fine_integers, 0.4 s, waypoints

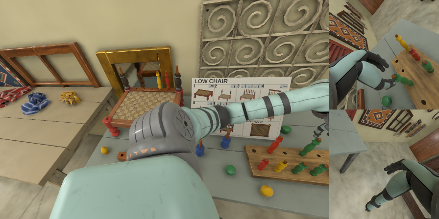R 534 -212 333, -1 0 -100, 100 0 -1, 81, tips 13 -10 103, 18 89 104, 3 90 105. L 617 278 172, 0 0 -100, -97 25 0, 31, tips 13 -18 105, 20 -61 106, 5 -61 105. Base. Head 81 43. Camera 78 83 641, 2 72 -69, 98 -15 -14
53418,-21152,33343,-22216,-22193,110,8060,1261,-1033,10330,1784,8897,10428,339,8962,10529,61709,27819,17166,-19228,24833,7,3090,1274,-1760,10466,2014,-6132,10556,545,-6088,10501,0,0,0,14168,7509

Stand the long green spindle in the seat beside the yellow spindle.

53443,-21181,33319,-22214,-22188,109,8060,1258,-1031,10331,1784,8896,10429,337,8961,10529,61742,27777,9636,-19222,24815,-8,3087,1259,-1771,10466,1990,-6172,10552,542,-6092,10497,0,0,-1,14159,7510
